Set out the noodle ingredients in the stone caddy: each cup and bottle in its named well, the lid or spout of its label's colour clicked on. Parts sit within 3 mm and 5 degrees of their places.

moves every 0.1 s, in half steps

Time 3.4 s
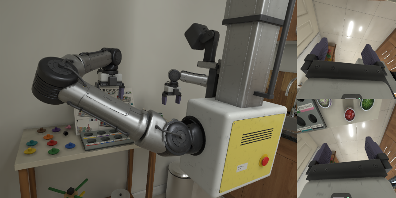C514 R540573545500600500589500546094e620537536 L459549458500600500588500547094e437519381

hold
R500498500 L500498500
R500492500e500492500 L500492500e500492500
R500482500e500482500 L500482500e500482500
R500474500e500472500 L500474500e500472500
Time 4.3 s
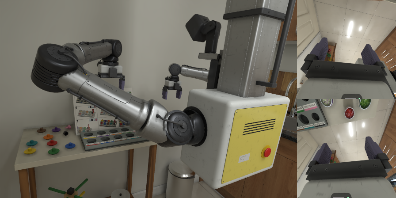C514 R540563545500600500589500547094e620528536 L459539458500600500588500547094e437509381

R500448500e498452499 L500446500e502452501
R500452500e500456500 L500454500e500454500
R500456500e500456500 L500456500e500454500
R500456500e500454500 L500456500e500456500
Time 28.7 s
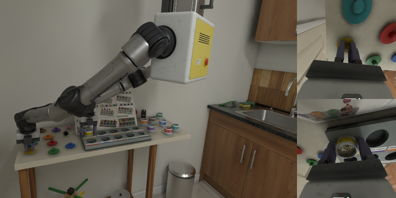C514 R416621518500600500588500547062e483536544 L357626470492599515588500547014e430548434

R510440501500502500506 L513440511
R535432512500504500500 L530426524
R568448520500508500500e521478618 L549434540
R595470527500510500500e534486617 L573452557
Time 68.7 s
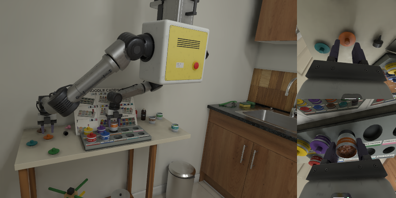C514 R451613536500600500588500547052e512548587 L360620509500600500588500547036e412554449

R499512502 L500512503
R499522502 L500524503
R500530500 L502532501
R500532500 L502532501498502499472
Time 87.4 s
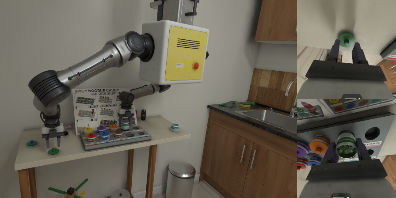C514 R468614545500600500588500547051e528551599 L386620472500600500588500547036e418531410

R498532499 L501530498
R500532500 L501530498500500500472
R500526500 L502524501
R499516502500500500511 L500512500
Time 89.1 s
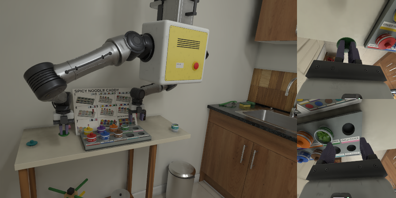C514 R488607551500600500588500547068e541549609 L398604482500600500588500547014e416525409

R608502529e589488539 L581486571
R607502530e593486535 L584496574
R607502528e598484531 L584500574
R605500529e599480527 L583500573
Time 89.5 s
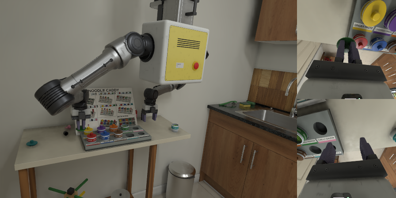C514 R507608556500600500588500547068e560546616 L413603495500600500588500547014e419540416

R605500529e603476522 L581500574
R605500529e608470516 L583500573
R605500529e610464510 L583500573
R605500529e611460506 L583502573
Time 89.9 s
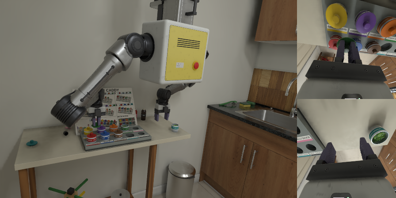C514 R532607563500600500588500547068e582540620 L432603512500600500588500547014e426557429

R607502528e614454500 L583502573
R605502529e614448493 L584500571
R599506527e605446488 L583500573
R570524518 L583502573
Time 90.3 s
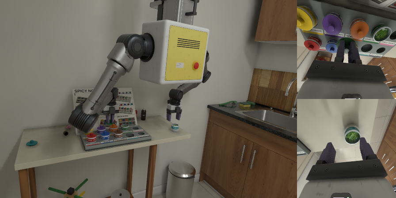C514 R552608569500600500588500547068e605530619 L449604528500600500588500547014e434570446

R536540509 L583500573
R509534502 L580502570
L575510566
L561526552
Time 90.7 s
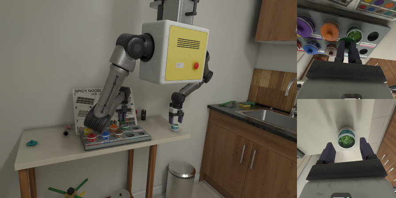C514 R555614569500600500588500547068e609530618 L465605542500600500588500547014e444578463

L539538532
R498500499 L516530513
hold
hold
hold
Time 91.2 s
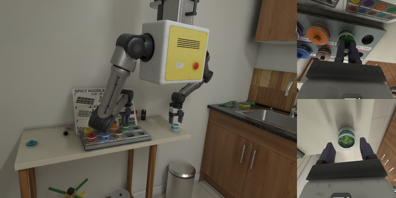C514 R555614569500600500588500547068e609530618 L468610545500600500588500547014e448580467

R500516500 L497508500
R500532500 L497516500
R500542497 L498524499499500502500
R498538499502500501480 L500526500
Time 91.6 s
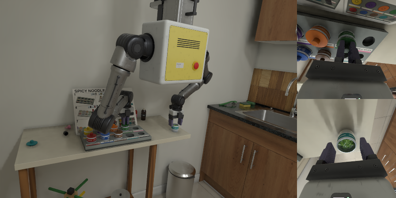C514 R555619569500600500588500547068e608532617 L468613545500600500588500547014e449580467

R500528500 L502526501
R500516500 L500524500
L500524500
L500520500
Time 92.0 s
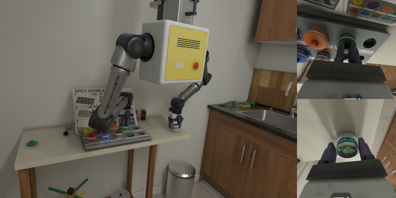C514 R555623569500600501588500547057e607535616 L468614545500600500588500547014e449580467

L500510500
L500498500
L500490500
R502498501500500500496 L500486500
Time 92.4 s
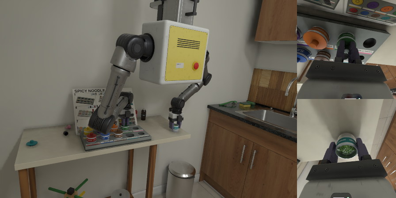C514 R555623569500600501588500547052e607535616 L468614545500600500588501547014e449580467

L500488500
hold
hold
hold
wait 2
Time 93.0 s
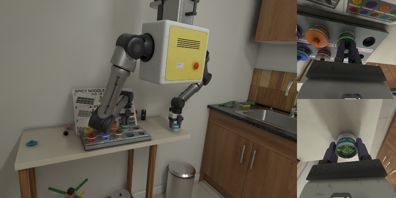C514 R555623569500600501588500547051e607534616 L468612545500600500588501547014e449580467

R489474494e490492510 L500508500
R473450486 L500514500500500500522
R444450470 L500512500
R422466457
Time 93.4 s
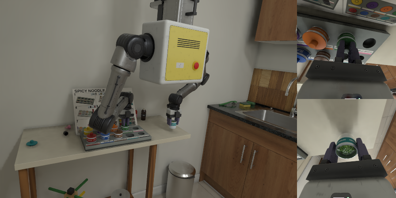C514 R550616566500600501588500547051e603535618 L468614545500600500588500547014e449580467

R406482447e399556500
R405492446e390558493
R404500447e390556486
R406502447e392550477 L498496499
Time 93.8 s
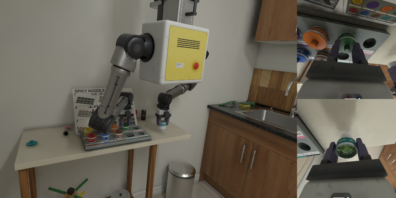C514 R528613554500600501588500547051e581547616 L468614545499600500588501547036e449580467

R405500446e395544471 L487474494
R405498446e397540465 L470450486
R403498444e401534460 L439450474
R404500447e402528456 L415464462
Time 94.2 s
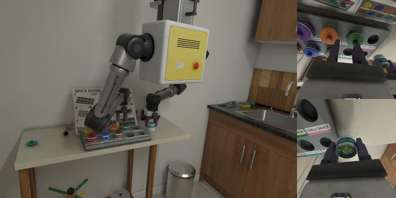C514 R509613543500600501588500547051e559555609 L460606541499600500588501547036e444578464

R405500446e407524453 L399482453
R405500446499498502500e410520450 L395494451
R406498447e413514445 L395500451
R408498448e417508443 L395502451
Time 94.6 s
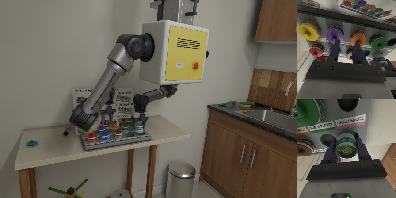C514 R489613532500600500588500547051e540559598 L439604531500600500588500547036e433571452

R420498456e431504449 L395502451
R438500465e446502459 L395500451
R467500481 L397500452
L396500454
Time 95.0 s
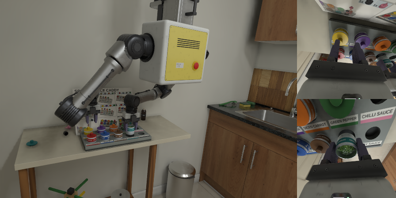C514 R479613525499600500588500547051e529560589 L420604522500600500588500547036e423561440

L396500454
L397500452
L395500451
L395500451
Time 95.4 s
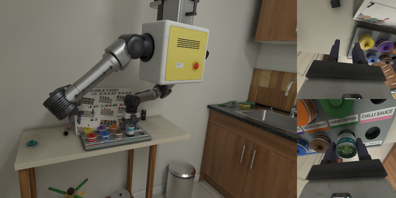C514 R479613525499600500588501547051e529560589 L396605510500600500588500547036e417551433

R499500502 L395500451
L397500452
L397500452
L394502453
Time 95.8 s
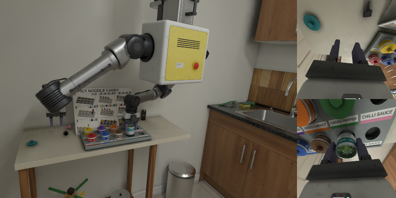C514 R478613525499600500588501547051e529560589 L374605500500600500588500547036e412543429

L397506452
L399514453
L406534457502500501500
L419556463
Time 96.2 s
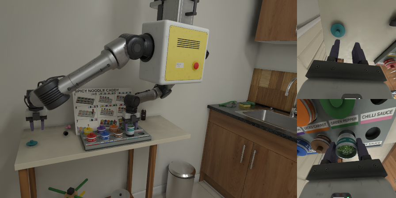C514 R478613525499600500588501547051e529560589 L356608492500600500588500547036e408541432

L448570475500500500500
L475568490
L493544499
hold
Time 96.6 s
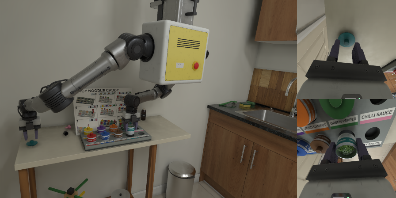C514 R479613526499600500588500547051e529560589 L348620488500600501588500547036e409546440

hold
hold
R502512501501500498500 L503512500
R502524501 L503524500
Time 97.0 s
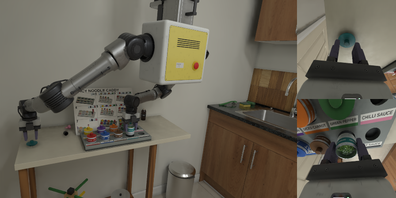C514 R478615526500600501588500547051e529560589 L349622488500600500588500547036e409547440

R500532500 L500530500
R500532500 L499528502499500502472
R500526500 L499518502
R500516500500500500511 L500510500
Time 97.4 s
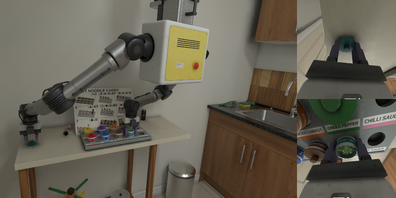C514 R479621526500600501588500547051e530562587 L349626488499600500588501547036e410549443

L500504500
R500502500 L500502500
hold
hold
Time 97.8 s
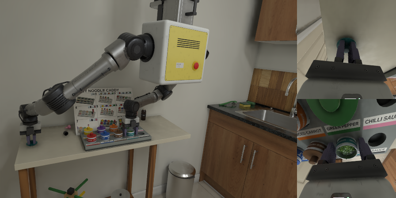C514 R479621526500600501588500547062e531562587 L349627488499600500588501547014e410549444

R500500500
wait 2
R500468500 L503470500
R500434503500500500494e488480521 L509438502
R504410514e489470535 L522412505
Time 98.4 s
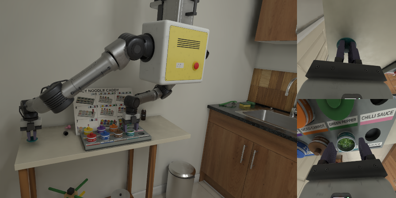C514 R479615526500600501588500547062e530560589 L349621488499600500588501547014e409547440

R510410532502502501500e500466544 L541408513500500497500
R526436563504502501500e526468560 L569424520
R539466588504500501500e551468570 L588444525
R546488605506500502500e570468575 L604470528
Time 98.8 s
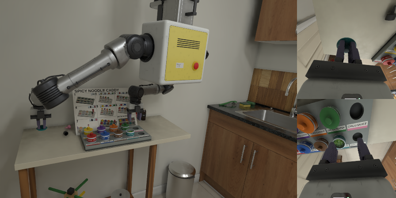C514 R483602537499600503588500547056e534554600 L361605492500600499588501547014e409540429

R547496608506500502500e578464572 L607486530
R547500608506500502500e581462566 L610498530501500498500
R545500606506500502500e583460560 L610500530
R541502608506500502500e582458554 L610500530
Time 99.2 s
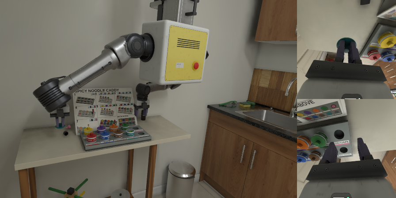C514 R493601562497600507588500547056e550546614 L386603499500600500588500547014e413540424

R537502610506500502500e580456547 L610500530
R530500609e575454541 L607500530
R523500611505500504500e569454533 L607500530
R515500615505500504500e558454527 L608500529
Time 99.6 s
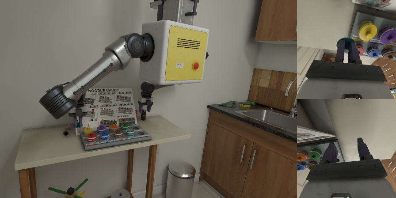C514 R498601582495599510588500547056e566537623 L406603505500600500588500547014e418547424

R509500616506502502500 L608500529
R499500615506502502500 L608500529
R493500610506500502500 L607500530
R491500596505500504500 L607500530
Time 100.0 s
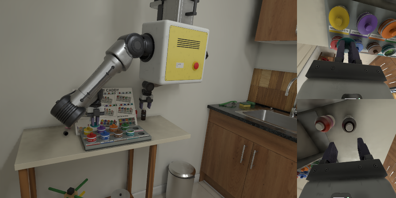C514 R498601608493599514588500547056e574530627 L431603511500600500588500547014e425557429

R492500576503500503500 L608500532
R496500543e501486506 L608500529
L608500529
R500500500 L607500528
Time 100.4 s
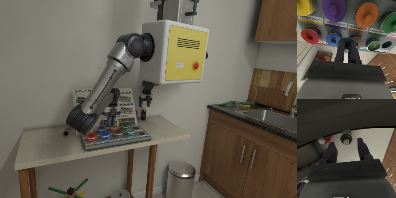C514 R497601616492599515589500547056e575527628 L453603518500600500588500547014e436568437

L608500529
L607502530
L603508529
L578526522
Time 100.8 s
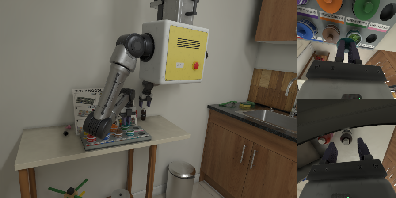C514 R497601616492599515589500547056e575527628 L474604524500600500588500547014e449577447

L550538512
L522530505
L507512501501500498500
hold
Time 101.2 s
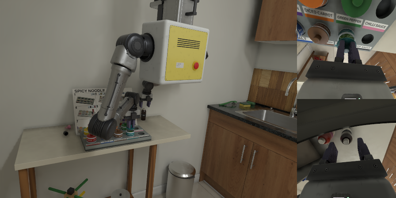C514 R497601616492599515589500547056e575527628 L479609525500600500588500547014e454579449

hold
R497526500 L499512502
R497550500502500501500 L497524503499500502500
R498566499 L497528500
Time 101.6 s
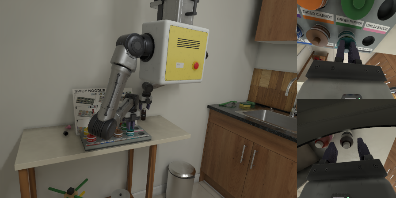C514 R497608616492598515589500547056e574529627 L478612525500600500588500547014e454579449

R500562500502500501480 L500526500
R500546500 L500526500
R498526499 L500524500
L500524500
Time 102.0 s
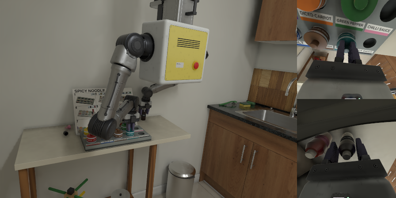C514 R497616615491598516589500547049e573534624 L478614525500600500588500547014e454578448

R503502503 L500522500
L500512500
L500500500
R502500501501500498497 L500492500
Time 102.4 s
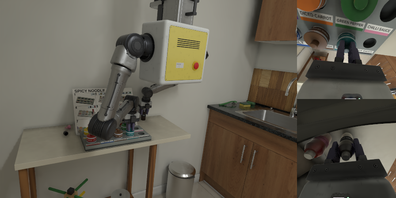C514 R497616616491598516589500547039e573535624 L478614525500600500588500547014e454579448

R500500500500500500497 L500488500
L500490500
hold
hold
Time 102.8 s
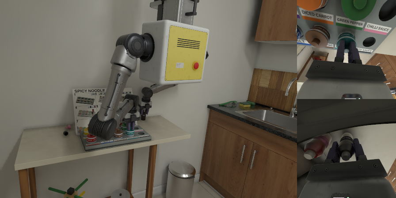C514 R497616616491598516589500547039e573535624 L478613525500600500588500547014e454579449

R499472486e498484509 L500506500
R498448467 L500512500500500500522
R498446436
R499466406500500497500
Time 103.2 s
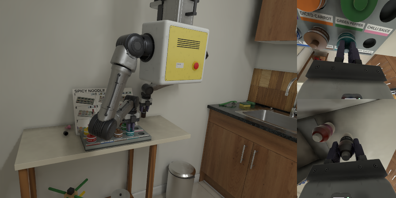C514 R497608607491598516589500547039e573532626 L478614526500600500588500547018e454579448

R497484387
R495494385e463532482
R498500385e459536477
R497500387e456542472 L499496502
